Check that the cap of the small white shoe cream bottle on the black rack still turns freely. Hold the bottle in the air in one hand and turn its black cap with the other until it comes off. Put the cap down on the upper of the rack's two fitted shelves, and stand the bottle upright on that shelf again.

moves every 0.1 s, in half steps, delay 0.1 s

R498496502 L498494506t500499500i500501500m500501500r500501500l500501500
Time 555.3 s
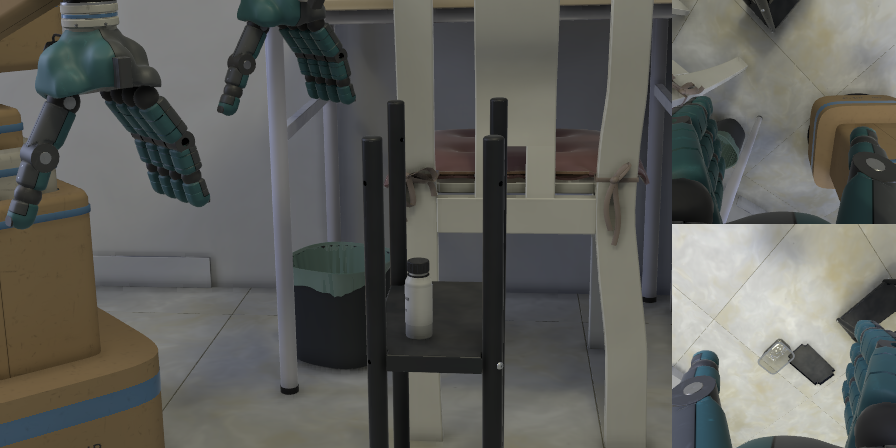C514 R432565552500600500581500559156t500404681i543593684m514593684r486593684l457593684e365523596 L476558682500600500420500441157t500597680i543407683m514407683r486407683l457407683e476463761

R504502510504504498500t500506500i500494500m500494500r500494500l500494500 L504484498498498498500t500494500i500506500m500506500r500506500l500506500
R516510524510508492500t500511500i500489500m500489500r500489500l500489500 L510472484496494496500t500488500i500512500m500512500r500512500l500512500
R526518536516514488500t500511500i500489500m500489500r500489500l500489500 L520456466492490494500t500488500i500512500m500512500r500512500l500512500
R534528546522520486500t500510499i500489500m500489500r500489500l500489500 L530442450488486494500t500490500i500511500m500511500r500511500l500511500
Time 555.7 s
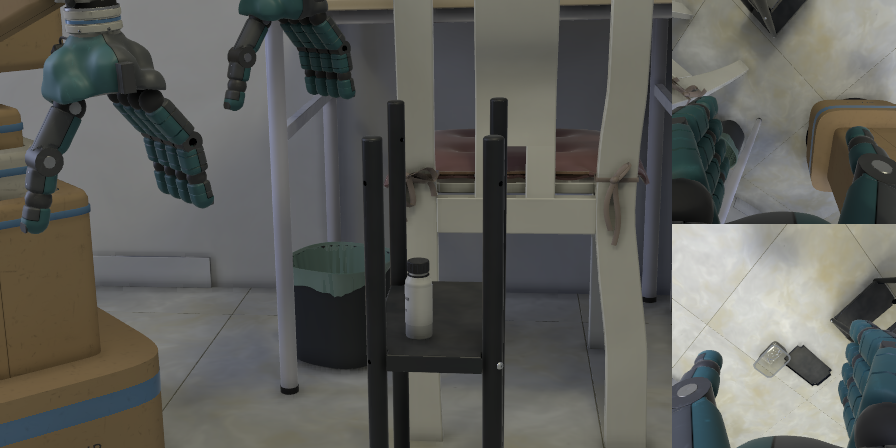C514 R436568557505600506584492554145t500413681i543583684m514583684r486583684l457583684e365524597 L479553677502600497422500437144t500587681i543417684m514417684r486417684l457417684e477465760

R536530548526522486500t500509499i500489500m500489500r500489500l500489500 L536432438486482494500t500490499i500511500m500511500r500511500l500511500
R532532546528522484500t500510499i500489499m500489499r500489499l500489499 L538432432484480496500t500490500i500511500m500511500r500511500l500511500
R530530542528524484500t500510499i500490499m500490499r500490499l500490499 L542436428482478498500t500490500i500511500m500511500r500511500l500511500
R528530538528524484500t500510500i500489500m500489500r500489500l500489500 L544442426480476500500t500490500i500511500m500511500r500511500l500511500
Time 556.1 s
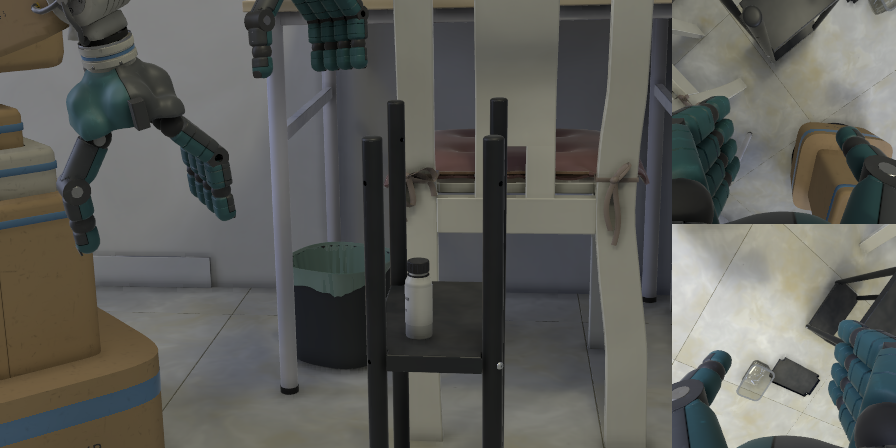C514 R445576568519595526591473532118t500425681i543569683m514569683r486569683l457569683e364525597 L489538660506599485434492425118t500575681i543432684m514432684r486432684l457432684e481479754

R528528538526522484500t500511500i500488500m500488500r500488500l500488500 L546450424480474502500t500490500i500511500m500511500r500511500l500511500
R526526536526522486500t500511500i500488500m500488500r500488500l500488500 L548456422482472504500t500490500i500511500m500511500r500511500l500511500
R524522536528524486500t500511500i500488500m500488500r500488500l500488500 L550468420484470506500t500490500i500511500m500511500r500511500l500511500
R522522534528524486500t500511500i500488500m500488500r500488500l500488500 L548482420486468510500t500490500i500511500m500511500r500511500l500511500
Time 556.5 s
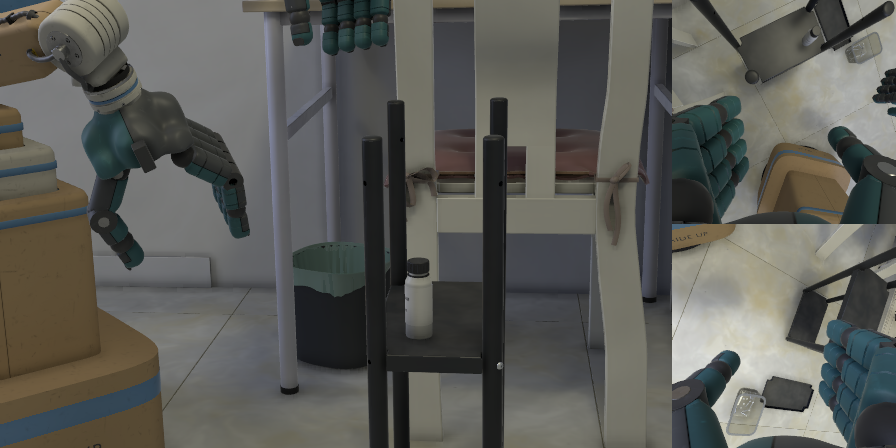C514 R452582576534585539591459510093t500436681i543555684m514555684r486555684l457555684e362529598 L500530643506596474452480414095t500565681i543445684m514445684r486445684l457445684e484498738

R522520532528524486500t500511500i500488500m500488500r500488500l500488500 L544498424490466512500t500490500i500511500m500511500r500511500l500511500
R520516532528524486500t500511500i500488500m500488500r500488500l500488500 L542510430494464514500t500490500i500512500m500512500r500512500l500512500
R520514530528524486500t500511500i500488500m500488500r500488500l500488500 L538522434496466514500t500490500i500512500m500512500r500512500l500512500
R520514528528522488500t500511500i500489500m500489500r500489500l500489500 L534532438500466514500t500489500i500512500m500512500r500512500l500512500
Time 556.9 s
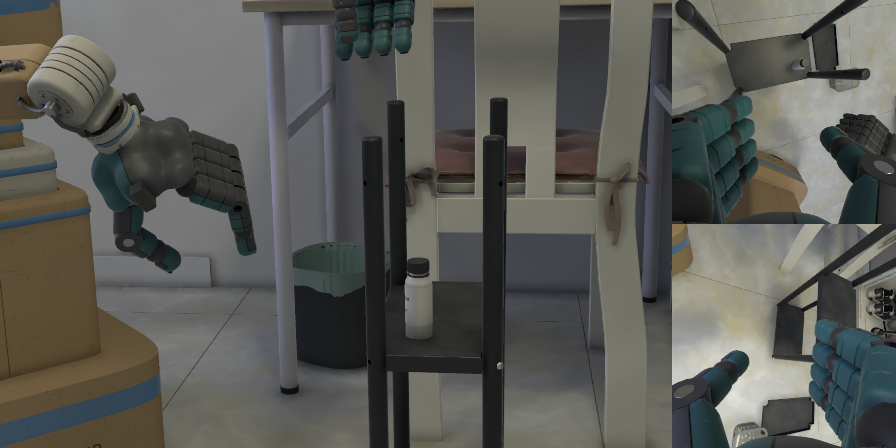C514 R457586582548574548587452487071t500446681i543542684m514542684r486542684l457542684e358534600 L509533629501596471475473407074t500556681i543457684m514457684r486457684l457457684e484510716

R518512526528522488500t500512500i500495500m500495500r500495500l500495500 L530540442502466514500t500489499i500506499m500506499r500506499l500506499
R516510526528524488500t500512500i500495500m500495500r500495500l500495500 L528548446504466514500t500489499i500506499m500506499r500506499l500506499
R516506526528524488500t500507500i500499500m500499500r500499500l500499500 L524556450508466514500t500488500
R516506524528524490500t500507498i500495499m500495499r500495499l500495499 L520564452510468514500t500499500i500501500m500501500r500501500l500501500
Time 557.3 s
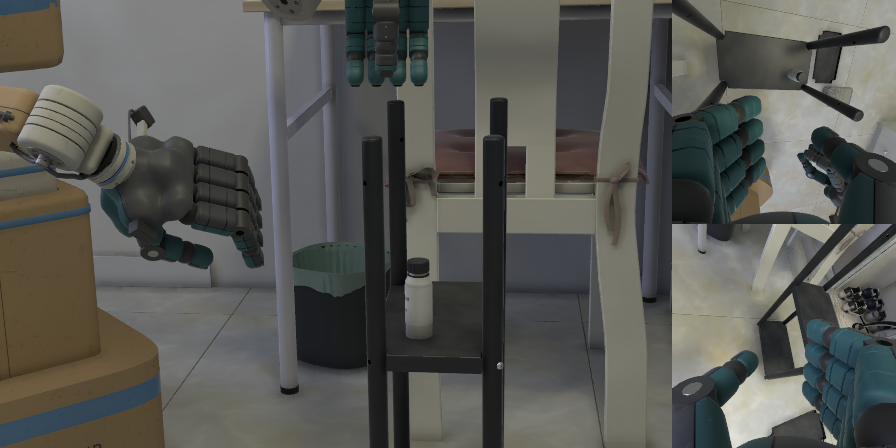C514 R462589588564557552577451460052t500457681i543535684m514535684r486535684l457535684e355538603 L516546616495597476506476403053t500544681i543465683m514465683r486465683l457465683e480516698

R514506522528524490500t500503500i500499500m500499500r500499500l500499500 L518570452512468514500t500493499i500504500m500504500r500504500l500504500
R514506520528524490500t500503500i500499500m500499500r500499500l500499500 L518574452512466512500t500497499i500501500m500501500r500501500l500501500
R512504518528524490500t500511498i500496499m500496499r500496499l500496499 L516574452514468510500t500495500
R510504516528524492500t500502500i500501500m500501500r500501500l500501500 L514574452514470508500t500499500
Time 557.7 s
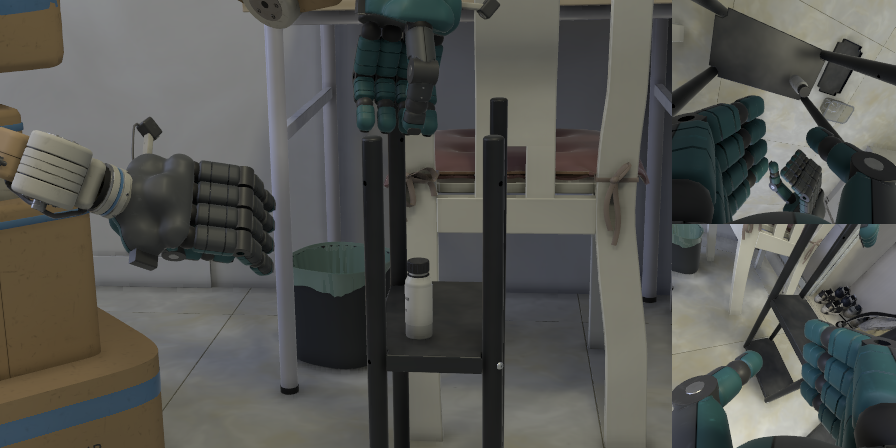C514 R466591592576541550565458437044t500463680i543532683m514532683r486532683l457532683e352543607 L520563606488598484530489405048t500540680i543467683m514467683r486467683l457467683e475515680

R508504516528522492500t500505499i500498500m500498500r500498500l500498500 L508560456512474504500t500491498i500504499m500504499r500504499l500504499
R508504516528522492500t500499501i500502501m500502501r500502501l500502501 L502542464508482500500t500498500i500499500m500499500r500499500l500499500
R508502514528524492500 L500520478504490498500t500495499i500502500m500502500r500502500l500502500
R506504514530524492500 L498506492t500500501i500498501m500498501r500498501l500498501
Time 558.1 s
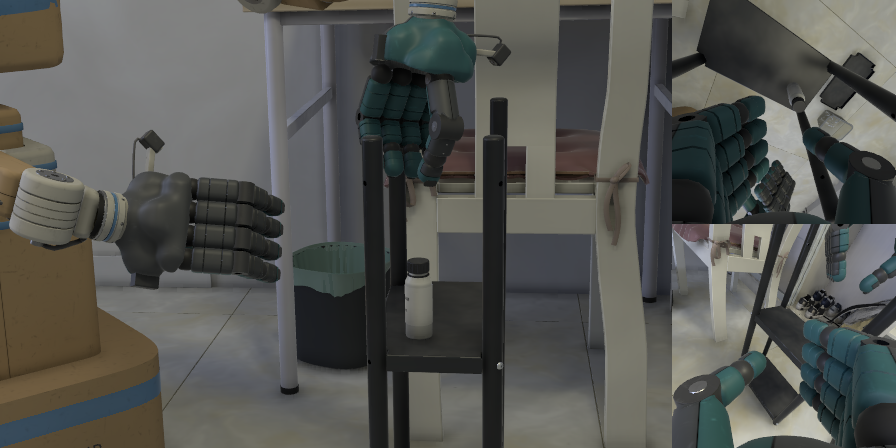C514 R469593594586526543550470419045t500463680i543534684m514534684r486534684l457534684e349547612 L522571599487599489541495409043t500536679i543468683m514468683r486468683l457468683e471508667

R504504512528522494500i500501500m500501500r500501500l500501500
R502504510522520494500
R502500510514514496500
R500496506506506498500
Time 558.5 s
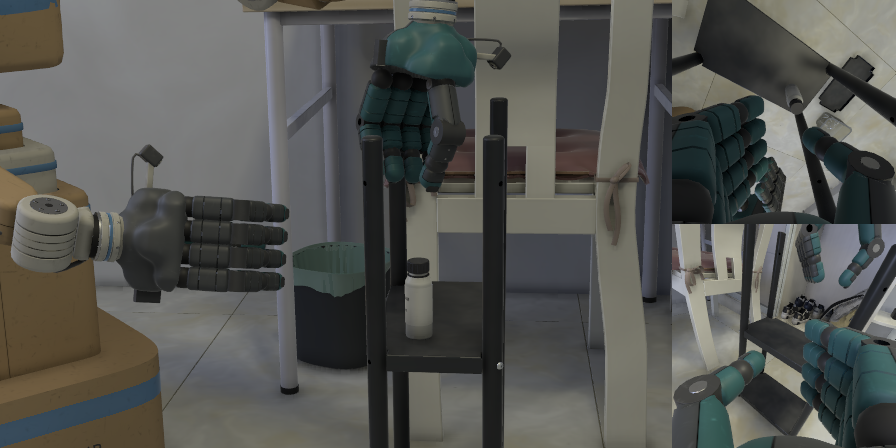C514 R470594596592518536539481410046t500463680i543534684m514534684r486534684l457534684e347549618 L522571599488599489541494409045t500537680i543467684m514467684r486467684l457467684e471509667

hold
hold
hold
R496502502e506500490 L494502504e500498490
R496518504502500500500e506518492 L494520504e502518492
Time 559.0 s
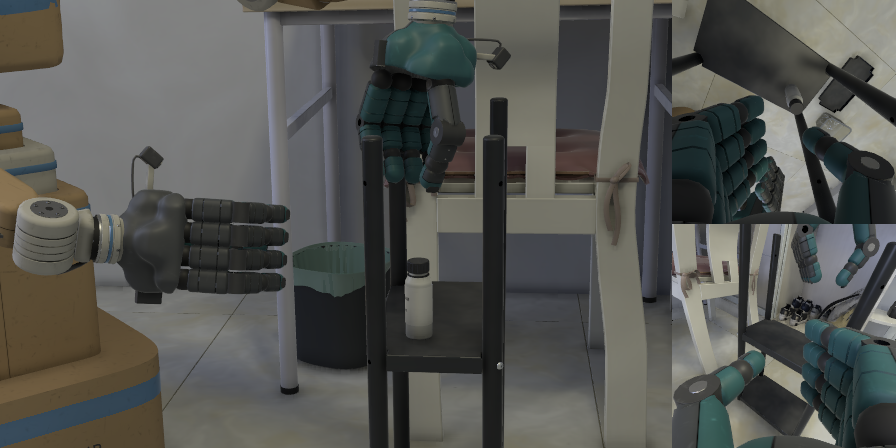C514 R470594596592517535538481410046t500463680i543534684m514534684r486534684l457534684e347550618 L522572599488599488541494409045t500537680i543467684m514467684r486467684l457467684e471510667

R496536504e506536492 L494540504e504540492
R496544502e506544492 L496546502e506548492
R498540500e506546492 L498540502500500500500e506548492
R498528500e502548496 L496526502e508546494
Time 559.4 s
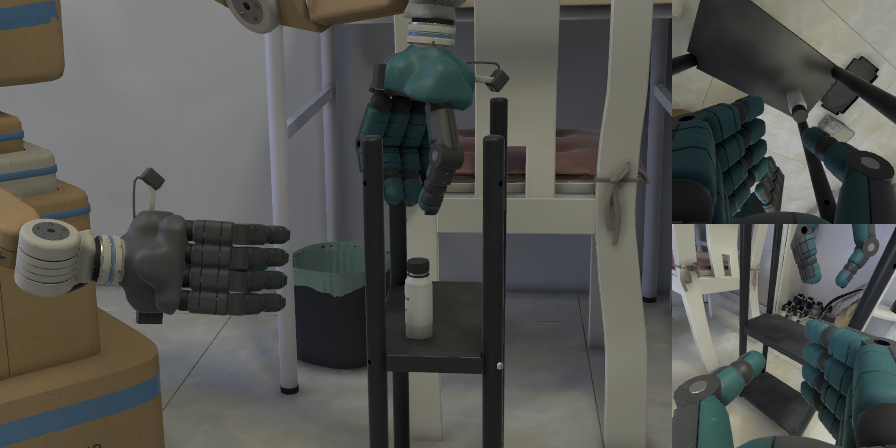C514 R470605596592517536538482409046t500463680i543534684m514534684r486534684l457534684e347560618 L522582599488599489541495409045t500537680i543467684m514467684r486467684l457467684e472522668

R498512500e502536498 L496510502e508532494
R498496500498500498500 L498494500
R500488500498500498500
L496494502
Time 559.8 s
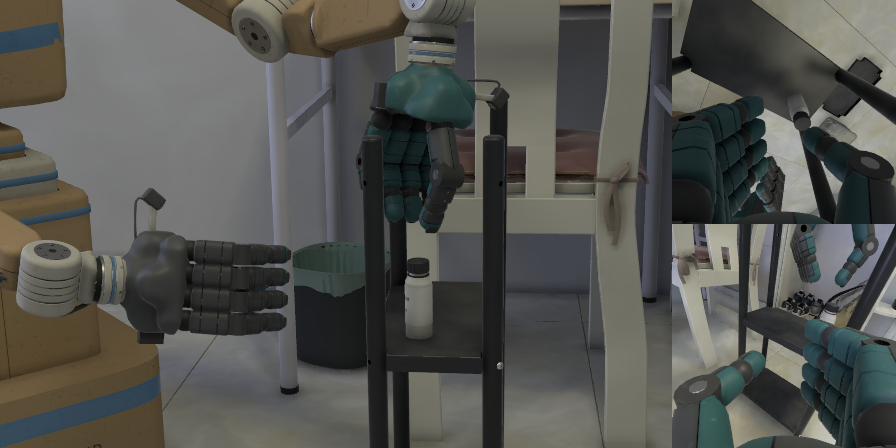C514 R470606595592517535538481410046t500463680i543534684m514534684r486534684l457534684e346565619 L522583599488599489541494409045t500537680i543467684m514467684r486467684l457467684e474526668

hold
hold
L500504490500498498500
L502510478500496498500
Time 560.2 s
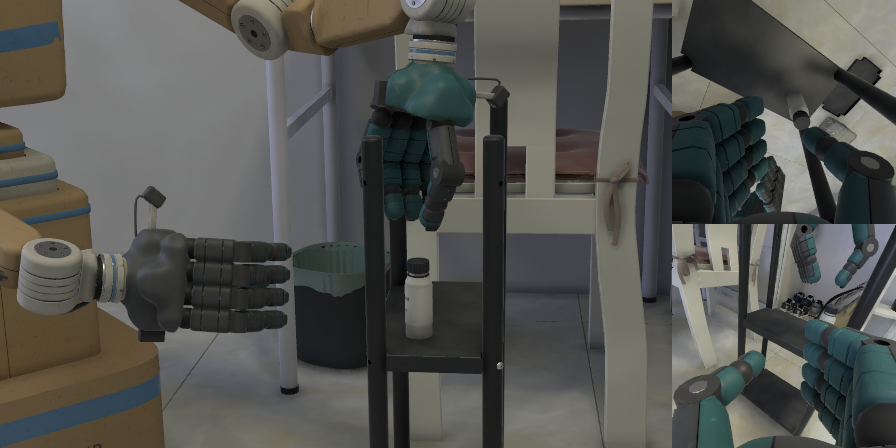C514 R470606596592517535538481409046t500463680i543534684m514534684r486534684l457534684e347565619 L522584599488599489541495409045t500537680i543467684m514467684r486467684l457467684e473526667

L500520472500496498500
L500528474502496498500t500498500i500502500m500502500r500502500l500502500
L496532482502496498500t500497500
L494532488t500498500i500503500m500503500r500503500l500503500
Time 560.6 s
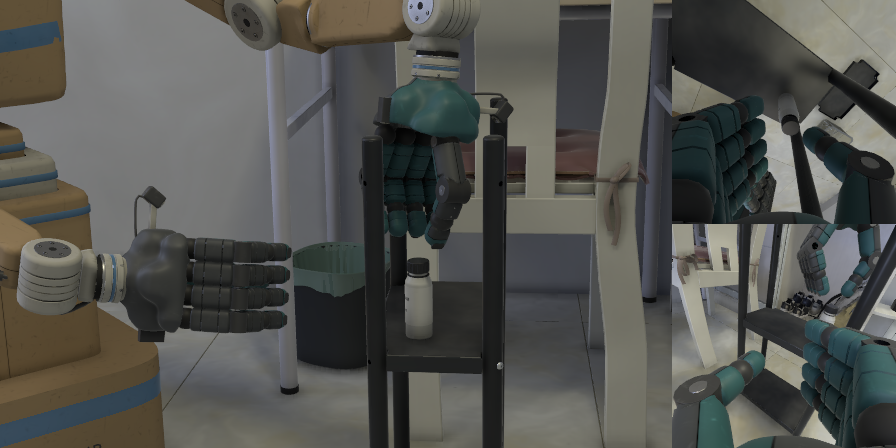C514 R470606596592517535538481409046t500463680i543534684m514534684r486534684l457534684e347565619 L523590593489599489544495410043t500536680i543467684m514467684r486467684l457467684e471519659

L492530496t500497500
L492520500t500490498i500505499m500505499r500505499l500505499
L490512504t500498500i500501500m500501500r500501500l500501500
L488504504t500492498i500504499m500504499r500504499l500504499
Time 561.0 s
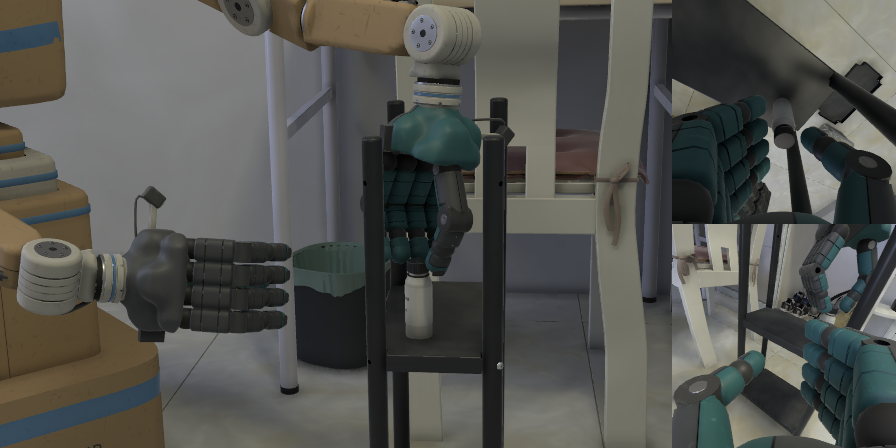C514 R470606596592517535538481409046t500463680i543534684m514534684r486534684l457534684e347565619 L523597591489599490544495410035t500532680i543471683m514471683r486471683l457471683e470516655

Lt500502500i500499500m500499500r500499500l500499500
L490496508t500502501
Lt500500501i500502500m500502500r500502500l500502500
Lt500493501i500508501m500508501r500508501l500508501
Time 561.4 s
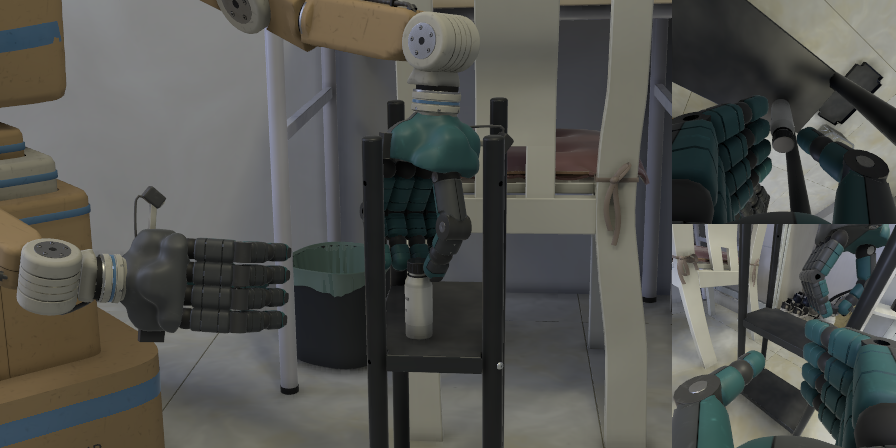C514 R470606596592517535538481409046t500463680i543534684m514534684r486534684l457534684e347565619 L522598591490599490544495410034t500531680i543471683m514471683r486471683l457471683e470516654

L490492508t500489500i500511500m500511500r500511500l500511500
Lt500488500i500511500m500511500r500511500l500511500
Lt500497499i500501499m500501499r500501499l500501499
Lt500488495i500503498m500503498r500503498l500503498
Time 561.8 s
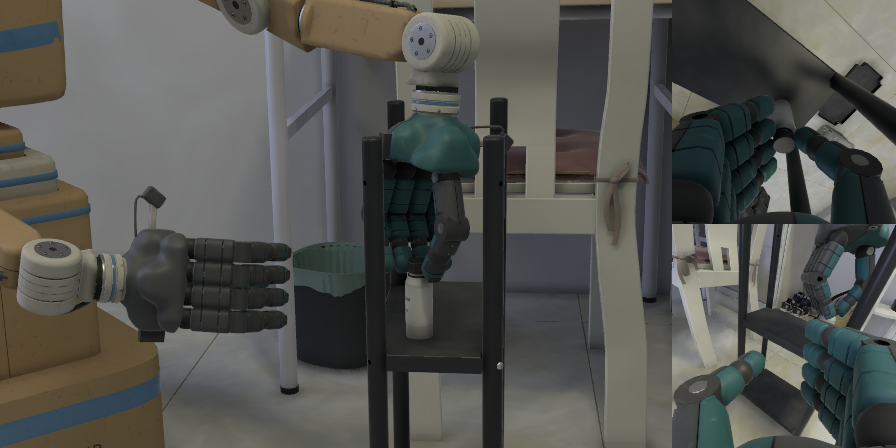C514 R470606596592517535538481409046t500463680i543534684m514534684r486534684l457534684e347565619 L522598591490599490544495410020t500526681i543480684m514480684r486480684l457480684e470516655

Lt500478489i500507496m500507496r500507496l500507496
Lt500474488i500510496m500510496r500511496l500510496
Lt500477489
Lt500477490i500512496m500512496r500513496l500512496
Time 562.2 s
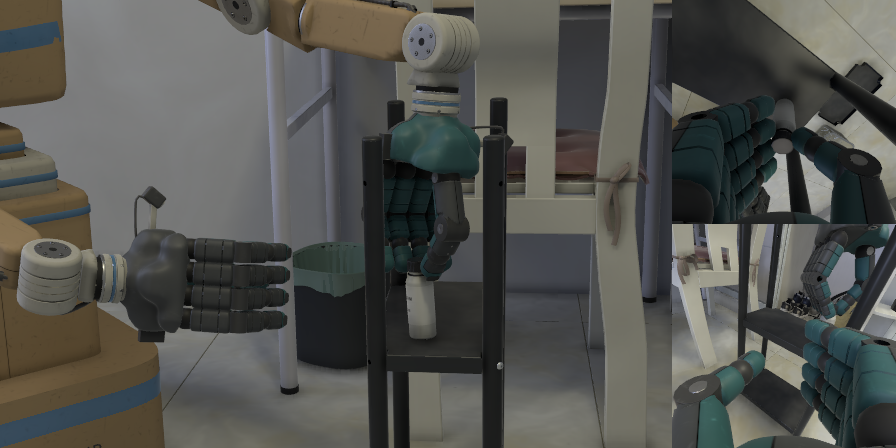C514 R470606596592517535538481409046t500463680i543534684m514534684r486534684l457534684e347565619 L522598591490599490544495411017t500522678i543479683m514479683r486479683l457479683e470516655

hold
hold
hold
L490482508
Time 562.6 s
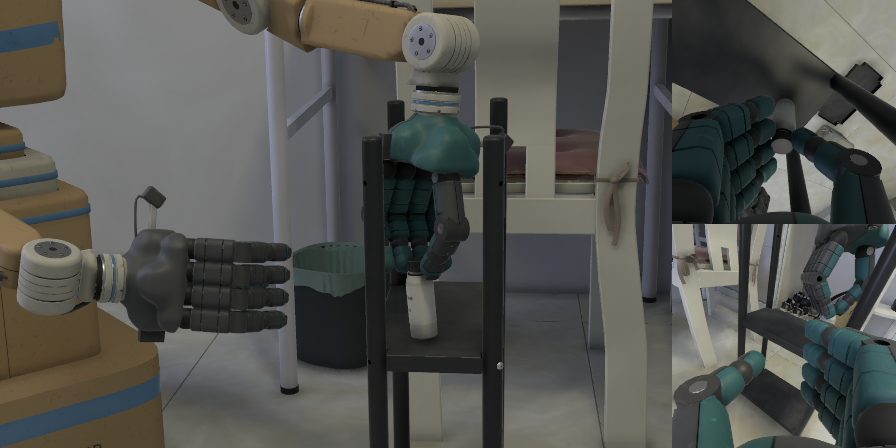C514 R470606596592517535538481409046t500463680i543534684m514534684r486534684l457534684e347565619 L522598591490599490544495411017t500521678i543479683m514479683r486479683l457479683e470516655

L490472510
L488472522496502498500
L482478532494506498500
L480484538494510500500
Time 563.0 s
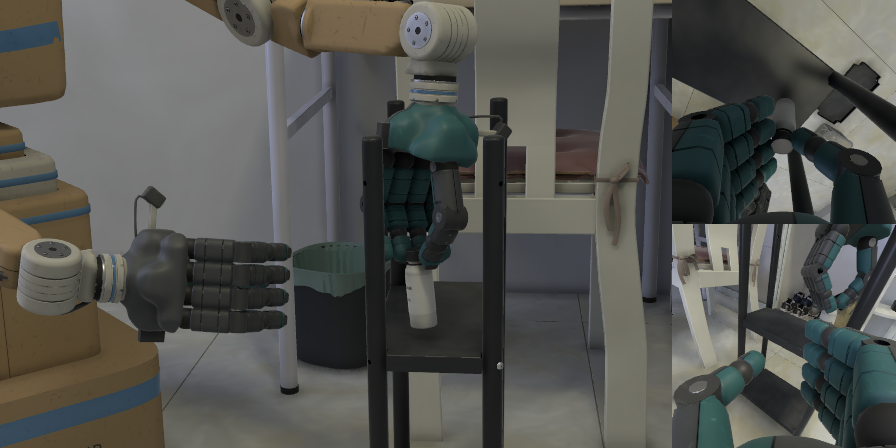C514 R470606596592517535538481409046t500463680i543534684m514534684r486534684l457534684e347565619 L521594594491599488543493410017t500521678i543479683m514479683r486479683l457479683e470528664

L476484536494512500500
L458488542492518500500
L444490548490522498500
L428488544490526496500
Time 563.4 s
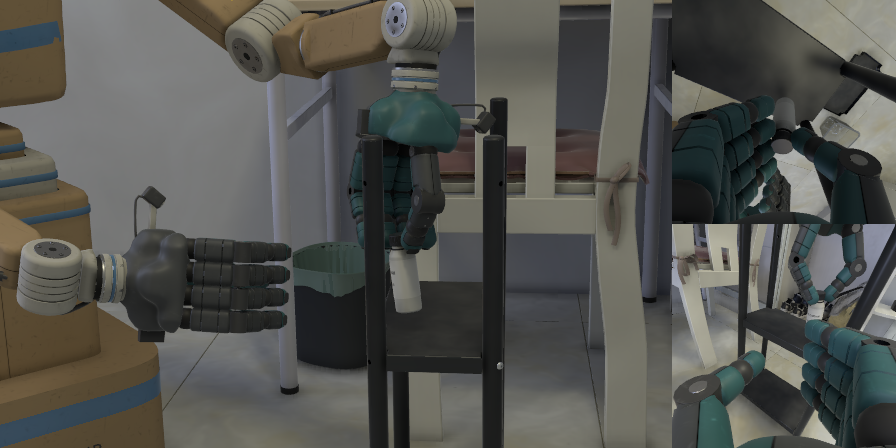C514 R470606596592517535538481409046t500463680i543534684m514534684r486534684l457534684e347565619 L514592601491598484533487406017t500521678i543479683m514479683r486479683l457479683e470541680

L412486532490530496500
L406482518490532496500
L406480506492530494500
L420482496494524496500
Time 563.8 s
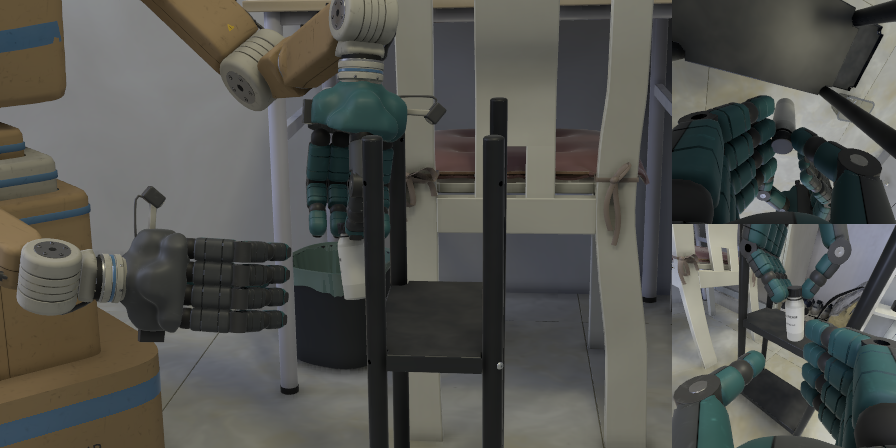C514 R470606596592517535538481410046t500463680i543534684m514534684r486534684l457534684e347565618 L496589608492597478511479403017t500521678i543479683m514479683r486479683l457479683e463552692

L442484490494520498500t500478491r500514495
L466490492494544492500
L484494496494578482500
L494496498492598476500
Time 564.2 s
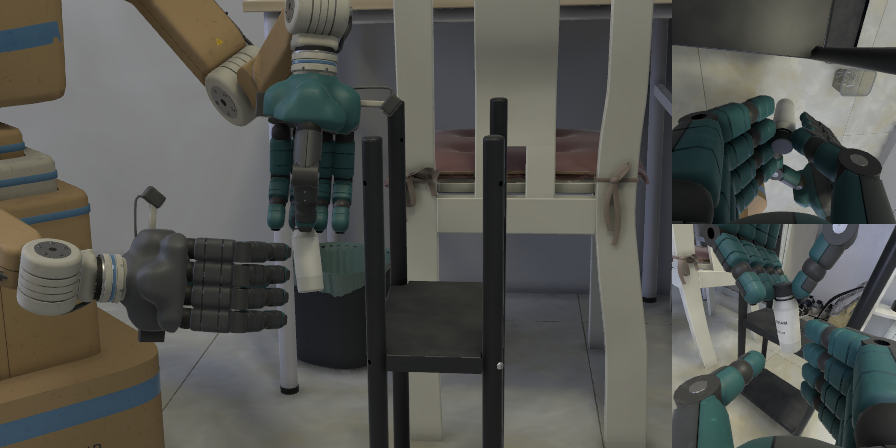C514 R470606596592517535538481410046t500463680i543534684m514534684r486534684l457534684e347565619 L486587606492597475482474405017t500522678i543479683m514479683r486479683l457479683e460555692

L498494498490604476500
L498494500490604476500
L496494500490604474500
L496496502490604474500
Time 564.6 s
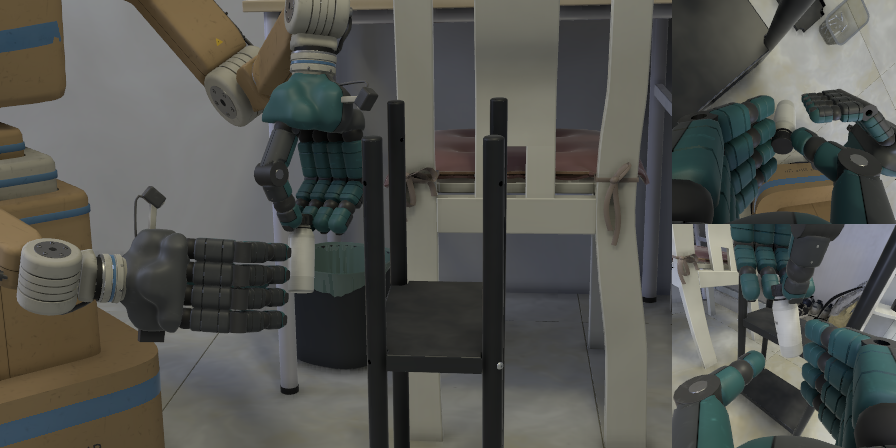C514 R470606596592517535538481409046t500463680i543534684m514534684r486534684l457534684e347565619 L485587606490596475416479449017t500522678i543479683m514479683r486479683l457479683e460555692

L496496502492604474500
L496496504492604474500
L496496502490604474500
L498498504490602474500
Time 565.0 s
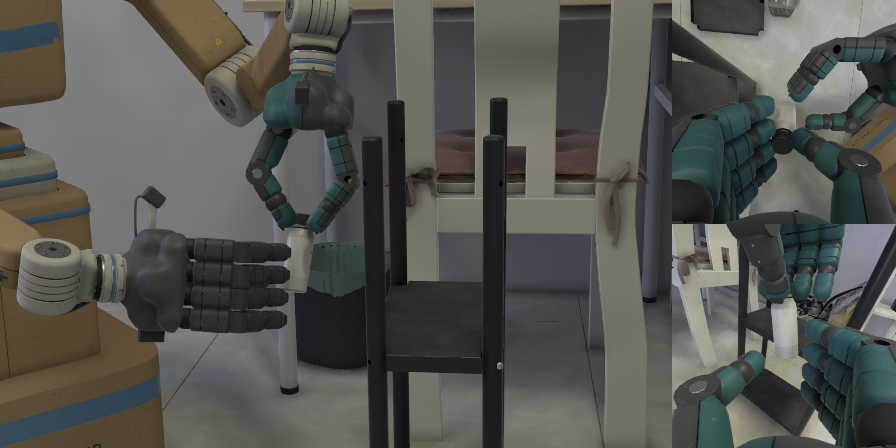C514 R470606596592517535538481409046t500463680i543534684m514534684r486534684l457534684e347565619 L485587606490597476404496526017t500522678i543479683m514479683r486479683l457479683e460555691

L498496504490602474500
L498496502492604474500
L500496502492604474500
L500496502490604474500
